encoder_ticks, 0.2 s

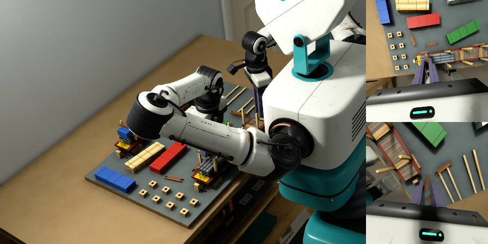R joints 89 56 -90 126 -91 90 21, 360 -211 43, 0 0 -100, 75 -66 0, 25. L joints 130 34 -114 130 -75 69 -95, 353 112 127, 18 -1 -98, -6 -100 0, 12. Torso joints 343. Base. Camera -486 1152 1203, 53 -61 -58, -81 -56 -15
3060,2685,1025,3484,1012,3068,2292,25,3525,2431,750,3522,1200,2837,964,12,343,0,0,2048

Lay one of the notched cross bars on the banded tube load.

3060,2685,1025,3484,1012,3068,2292,25,3512,2426,741,3527,1178,2826,976,0,343,0,0,2048
